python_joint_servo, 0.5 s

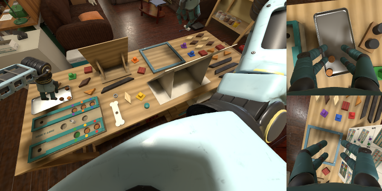R joints -42 134 30 62 -73 84 -10, 544 -531 292, 6 -34 -94, -98 -17 0, 32, tips 19 -24 131, 19 24 131, -19 24 131, -19 -24 131. L joints 92 28 -117 60 -100 78 25, 612 319 59, 9 42 -90, 98 -20 1, 31, tips 19 24 131, 19 -24 131, -19 -24 131, -19 24 131. Torso joints 776. Base. Camera 113 -32 558, 42 -23 -88, -47 -88 0
right.servo_j([-0.736, 2.331, 0.528, 1.088, -1.277, 1.461, -0.176])
right.gripper.move(0.032)
right.move_thumb(0.019, -0.024, 0.131)
right.move_index(0.019, 0.024, 0.131)
right.move_middle(-0.019, 0.024, 0.131)
right.move_ring(-0.019, -0.024, 0.131)
left.servo_j([1.614, 0.484, -2.046, 1.048, -1.737, 1.355, 0.439])
left.gripper.move(0.031)
left.move_thumb(0.019, 0.024, 0.131)
left.move_index(0.019, -0.024, 0.131)
left.move_middle(-0.019, -0.024, 0.131)
left.move_ring(-0.019, 0.024, 0.131)
torso.move(0.776)
base.move(0.000, 0.000, 0.000)

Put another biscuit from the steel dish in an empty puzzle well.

right.servo_j([-0.739, 2.331, 0.528, 1.088, -1.277, 1.458, -0.175])
right.gripper.move(0.033)
right.move_thumb(0.019, -0.025, 0.131)
left.servo_j([1.693, 0.721, -2.124, 1.423, -1.892, 1.028, -0.082])
left.move_thumb(0.019, 0.023, 0.131)
torso.move(0.777)
